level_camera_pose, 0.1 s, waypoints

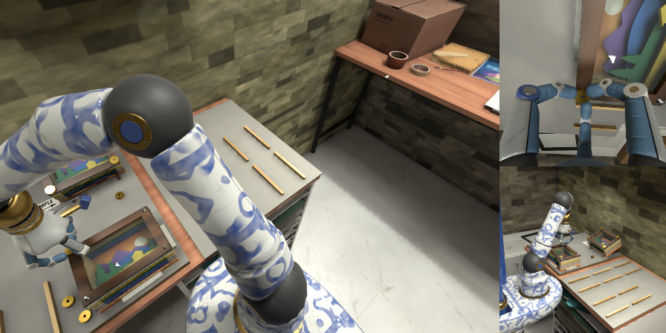R -415 564 213, 0 100 0, 24 0 -97, 19, tips 0 -18 132, 17 5 131, -12 13 132. Base. Camera 663, 0 77 64, 100 0 0
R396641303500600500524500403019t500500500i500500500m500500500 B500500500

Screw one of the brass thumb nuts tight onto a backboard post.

R396641303500600500487501401004t500511493i482498489m511484488
